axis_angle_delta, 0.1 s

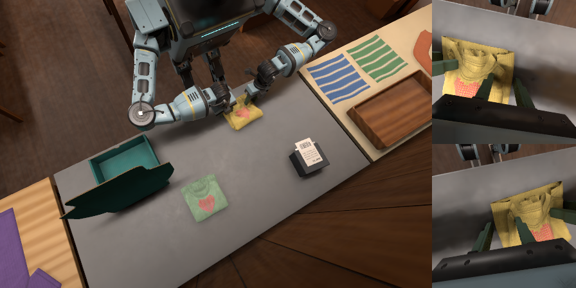R 380 -71 23, -1 22 -97, -1 97 22, 47. L 384 69 23, 1 -22 -98, -1 98 -22, 42. Base. Camera 783 -379 956, -28 18 -94, 49 87 2

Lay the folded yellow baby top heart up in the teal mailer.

right position: 0.0 0.0 -0.2
left position: 0.0 -0.1 -0.2
base: 0.0 0.0 0.0
